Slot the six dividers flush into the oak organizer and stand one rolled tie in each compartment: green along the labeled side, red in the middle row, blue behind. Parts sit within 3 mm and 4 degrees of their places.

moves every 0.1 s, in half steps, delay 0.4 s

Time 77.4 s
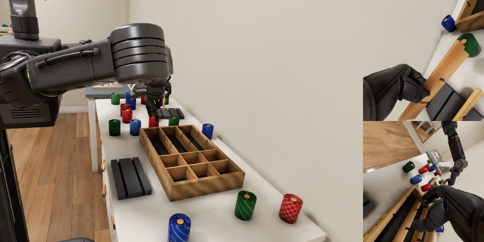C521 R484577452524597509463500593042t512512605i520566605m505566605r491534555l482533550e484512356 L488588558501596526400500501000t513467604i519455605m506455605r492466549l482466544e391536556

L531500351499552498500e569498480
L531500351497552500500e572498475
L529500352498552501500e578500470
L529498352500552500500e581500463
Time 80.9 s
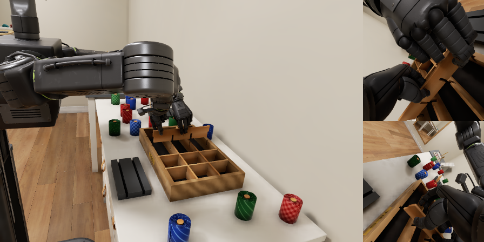C521 R489591453523597510460500592027t513519605i520558605m505559605r491534555l482533550e487520359 L511593462524597509463500593000t513467604i519455605m506455605r491464547l482465543e438542528

Rt500505500i500495500m500496500
Rt500505500i500495500m500496500
Rt500505500i499495500m500496500
Rt500505500i499495500m500495500
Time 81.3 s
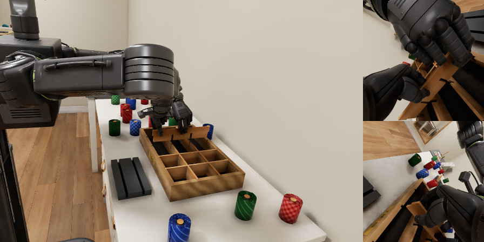C521 R489592453523597510460500592016t513525605i520552605m505554605r491534555l482533550e487520360 L511593462524597509463500593000t512467604i520455605m506455605r491464547l482465543e438542528

R498502501502502499500t500505500i500499500m500495500 L497500500500502500500
R497506503502504499500t500505500m500495500 L499504498500506500500
R497512503500506497500t500502499i500499499m500499500 L499512498502506499500
R495518504t501517493i498489496m500493496r500500499l500500499 L499516498502506499500
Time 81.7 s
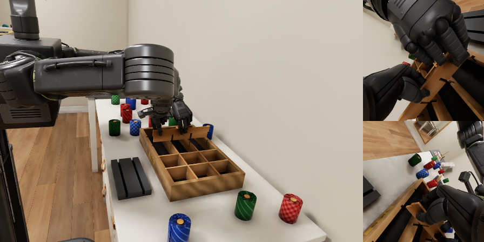C521 R489592453523597510460500592006t513530605i520548606m505550605r491534555l482533550e487520360 L511593462524597509463500593000t512467604i520455605m506455605r491464547l482465543e438542528

R497514503500504500500t504532482i496481492m499485491r500500497l501500498 L497514500
R496508501500502500500t506540472i494477488m498480487
R497502500l501501498 L497502500500502500500
Ri496477487r500500498l501500498 L497500500
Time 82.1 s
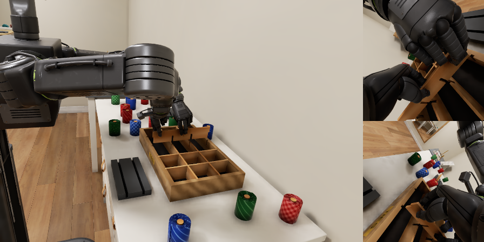C521 R489593453524596510462500593003t513532605i520548606m505547606r491534555l482533550e487520360 L512594462525596509465500594000t512467604i520455605m506455605r491464547l482465543e438542528

Rr500500498
Ri494477488r500500498l500500498
hold
Rr500500498l500500498
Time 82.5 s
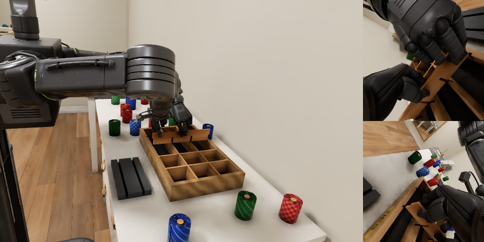C521 R489595453524596510463500593000t513534604i520546605m506546605r492534553l482533548e488521361 L512596462525596509467500594000t512467604i520455605m506455605r491464547l482465543e438543527

hold
R497498503
Rt506538473i494477487m498480487r500501498l500501499
hold
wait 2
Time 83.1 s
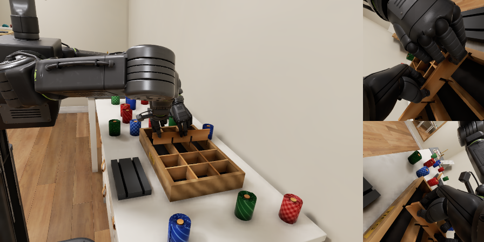C521 R489595453524596510463500593000t513534604i520546606m506546605r492534549l482533544e488521361 L512596462525596509467500594000t512467604i520455605m506455605r491464547l482465543e438544527

R497502500 L496500501500498500500
R497506497500496497500 L496504501502496499500m498522485
R497510497 L496508501
R499512498 L497510500
R497510500 L497508500
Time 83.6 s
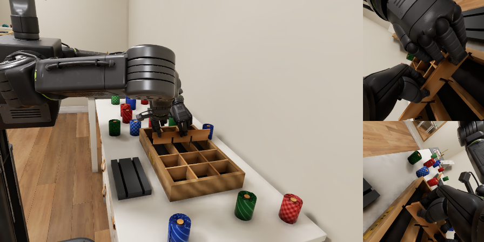C521 R489595454524596510463500593000t513534604i520546606m505546605r492535548l482534544e488521361 L512596462525596509467500594000t512467604i520455605m506455605r491464547l482465543e438544527

hold
hold
hold
hold
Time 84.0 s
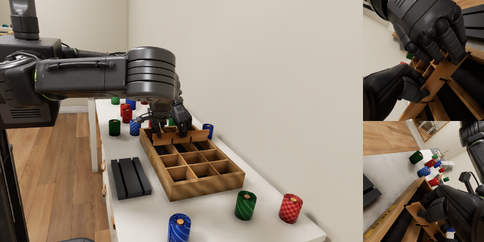C521 R489597453525596511461500592000t513534604i520546606m505546605r492535548l482534544e488522361 L512597462525596510465500594000t512467604i520455605m505455605r491464547l482465543e438544528

R496514501505502503500e502510499 L496516501505500503500
R494528502511502507500e504522499 L496530501511502507500e511502486
R494530502 L496532501e513500484
R497520503 L498522501e508502488
R497512500 L497512500
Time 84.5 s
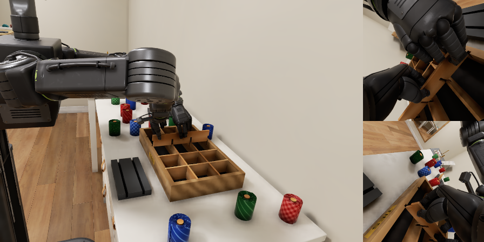C521 R489598454525596511462499592000t513534604i520546606m505546605r492535548l482534544e488523361 L511598462525596510465499594000t512467604i520455605m505455605r491464547l482465543e438544527

R497506500 L498508501
R499506498500500500500 L499506498
R499504496 L499504496
R501504494 L501504494
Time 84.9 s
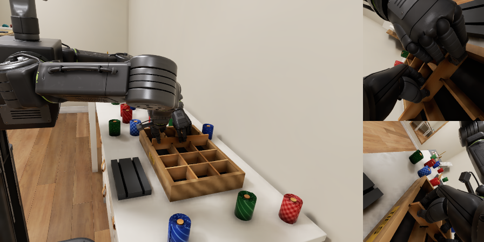C521 R489602454522596515462494593000t513534604i520546606m505546605r492535548l482534544e489525361 L511602463523596514466495594000t512467604i520455605m505455605r491464547l482465543e439544526

R499502493 L501502494
R497504497 L497502497
R497504500 L497504500
L497504500
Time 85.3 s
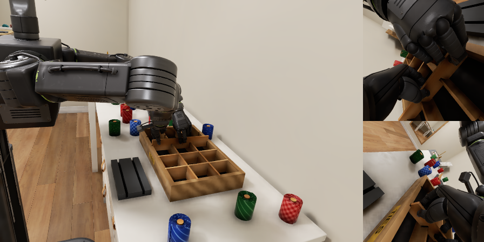C521 R489603454522596515462494592000t513534604i520546606m505546605r492535548l482534544e489526361 L511603462523596514466494594000t512467604i520455605m505455605r491464547l482465543e439545525

hold
R497500500
hold
hold
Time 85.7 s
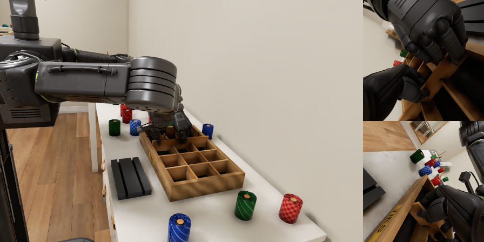C521 R489603453522596515462494592000t513534604i520546606m505546605r492535548l482534544e489527361 L512604462523596514466494594000t512467604i520455605m505455605r491464547l482465543e440546525

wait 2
R497508500 L497506500
R496516501502500499500t507538474r500501499l500501499 L497516500502500499500
R496524501 L497524500
R497526500 L497526500
R497522500 L499520498
R497516500 L499516498
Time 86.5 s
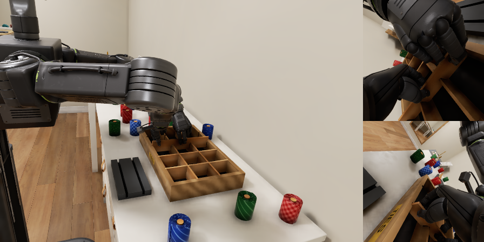C521 R489604453522596515462494592000t513534604i520546606m505546605r492535548l482534544e489527361 L512604462523596514466495594000t512467604i520455605m505455605r491464547l482465543e440546525

R497508500499500498500
hold
hold
hold
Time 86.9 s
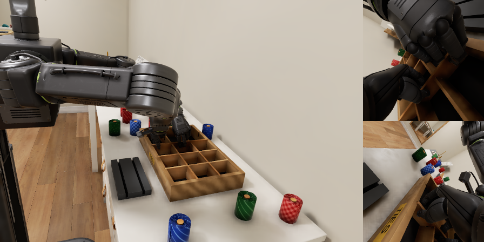C521 R489608454522596516462493592000t513534604i520546606m505546605r492536547l482535543e489529361 L511608462523596514466494594000t512467604i520455605m505455605r491464547l482465543e440548524

hold
Rt503521490i497488495m499489494 Lt501479491i498510496m499511494
Rt501500500i500499500m500499500 Lt500499500i500500501m500501500
R499498498t500499500i500501500m501501500 L497498500t500501500i500499500m500499500
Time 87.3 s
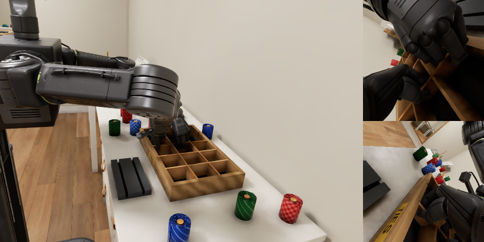C521 R489609454523596515462494592000t513534604i520546606m505546605r492536547l482535543e489530362 L511609462523596514466494594000t512467604i520455605m505456605r491464547l482465543e440548524

R499496498t500499500i500502500m501502500 L498494501t500501500i500498500m502498500
R499490498t500499499i500502499m500502499 L498472501t500501499i500498499m501498499
R497484500t500498499i500502499m500502499 L497448503500498500500t500502499i500497499m501498499
R494478499t500492500i500508499m500508499r500500502l500499503 L491420518499488498500t501508500i500492500m501491500r500500501l500501502e489450524
R494474499t500487501i500513500m500513500r500499503 L483410539499476498500t501512500i500487500m501486500r500502505e476438540
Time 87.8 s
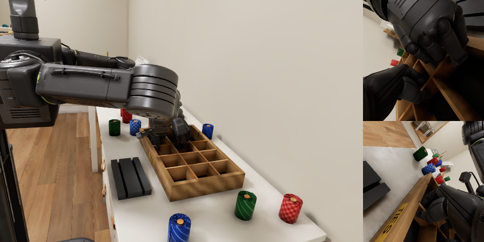C521 R489609454523596515462494592003t513532604i520547606m505548606r492536547l482535543e489530362 L511609462523596514466494594003t512470605i520454606m504455606r491464547l482465543e440548524

R496468501t500483501i500516500m500517501r500498504l500498505e497478500 L471424572499464498500r500501504l501502504e454446558
R496466501m500511500r500500504e497476500 L461450601499458498500t500506500i500493500m500493500l500501502e437464572
R497462503m500505500r500500503l500500502e497474503 L456476623499454498500r500501503l501502503e422480579
R495460504r500500503l501500501 L451492633499454498500e413492576
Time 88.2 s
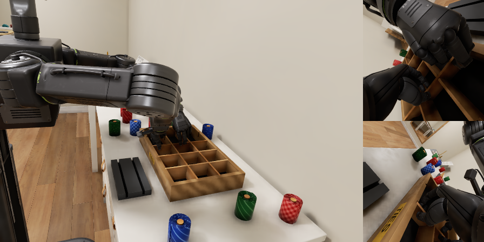C521 R489607453523596515462494592009t513529604i520551605m505551605r492536547l482535543e489529361 L511603463523596515464494593010t512473604i520450605m505451605r491464547l482465543e439545526

R494456508499500498500l501500501 L450496636499454498500r500501503l501501502e412492569
R490454510497500500500 L449498634500454500500
R487454513r500500502l500500502 L449500634500454500500
R484454515497500500500 L452500634500454500500r500500501l500499501
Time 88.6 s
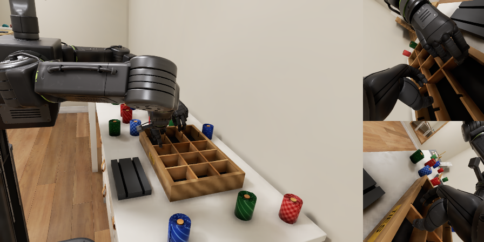C521 R489602453523596515462494592041t512513605i520566605m505567605r492535552l481533548e488525360 L506593477521596519445496584031t513483604i520439605m505439605r491466552l482467547e430537536

R481456521 L452500634499454498500
R479460525497502500500 L452500634499454498500
R477462529 L450500636499454498500
R476464530497502500500 L450498636500454500500e421494523
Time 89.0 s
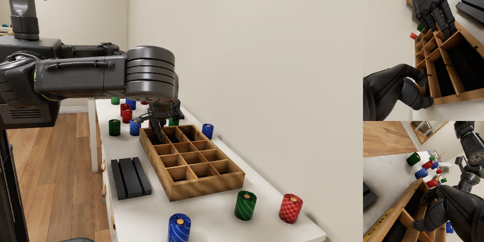C521 R488594455523596514462495593042t512512605i520567605m505567605r492534555l482533550e488520361 L497593501516596523424497565032t513483604i520439605m505439605r492467555l482468549e411537549

R477466532 L452498634500454500500
R477470532497500500500 L452498634500454500500
R476472530 L451500633500454500500
R477474529499500498500 L451498633499454498500
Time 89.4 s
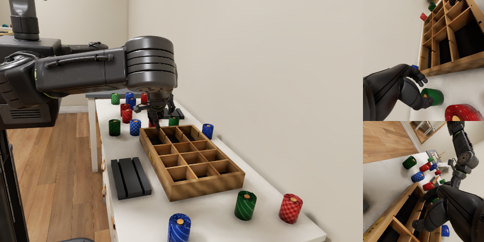C521 R485588459523596513463497593042t512512605i520567605m505567605r492534556l482533550e488517364 L491593521511596525411498546032t513483604i520439605m505439605r492467555l482467550e400538554

R477474526499500498500 L452498634500454497500
R481476524e495476532 L452498632500454497500
R481480521e496480529 L454506627502454499500
R484482518 L458516617500458500500
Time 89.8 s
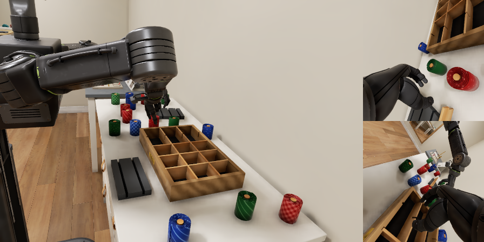C521 R482583464523597511463498593042t512512605i520567605m505567605r492534556l482533550e488513369 L483593543505596526402499522032t513483604i520439605m505439605r492467555l482467550e387537556

R486484514499500498500 L468534585500466500500
R489486512 L479546550500474500500
R491490508 L489538522502484499500
L497524505
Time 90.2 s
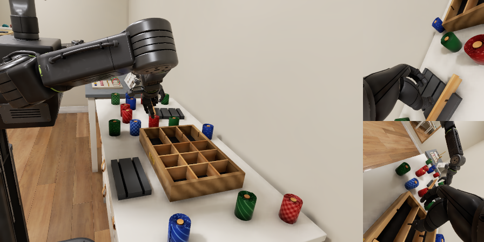C521 R479579468524597510463499593042t512512605i520567605m505567605r492534556l482533550e487509374 L475593564499597526400500497032t513483604i520439605m505439605r492467555l482467550e379538557

hold
hold
hold
L497498497
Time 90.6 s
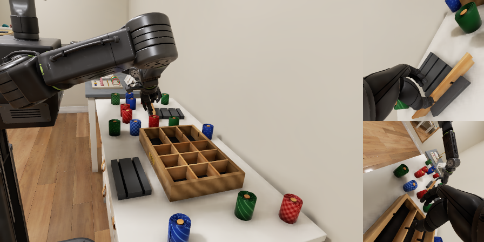C521 R477577471525596510463500593042t512512605i520567605m505567605r492534556l482533550e486507377 L471600576495597525402500480032t513483604i520439605m505439605r492467555l482467550e377539557

hold
hold
R499498496
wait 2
R499500496
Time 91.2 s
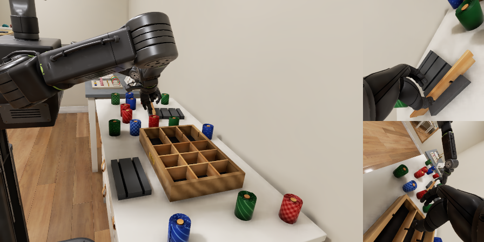C521 R476577471525596510463500593042t512512605i520567605m505567605r492534556l482533550e486507377 L471601576495597525402500479032t513483604i520439605m505439605r492467555l482467550e378540557

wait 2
L500526497t500496500i500504500m500504500
L502552496
L502558496t500496500i500504500m500504500e523508500
L502544496t500499500i500501500m500501500e517506499
Lt501490498i499505499m500504499r500500499
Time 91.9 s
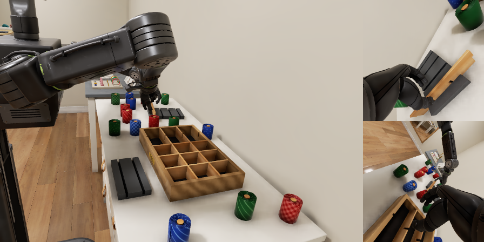C521 R477577471525596510463500593042t512512605i520567605m505567605r492534556l482533550e486507377 L471601576495597525402500479032t513483604i520439605m505439605r492467555l482467550e378540557

R497498497 Lt500499500i500502500m500502500r500499500
Lt500493498i499504499m500504499
Lt502480492i499511497m500511496r500499498l500500498
Lt500497500i500501500m500502500r500501500l501500500
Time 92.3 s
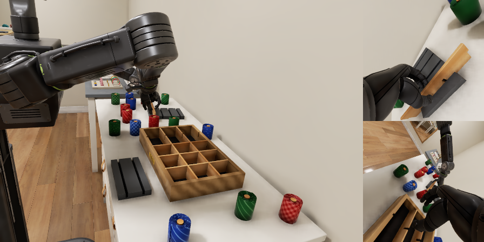C521 R477577471525596510463500593042t512512605i520567605m505567605r492534556l482533550e486507377 L471609576495597525402500479024t513479604i520443605m505443605r492467555l482467550e380541557

Lt501489497i499505499m500505498r500500498l500500499
Lt499513504i501493502m500493503r500500501l500500501
L499498496t499514503m500494502r500500501l500500501
L501498494t498517503m500493502
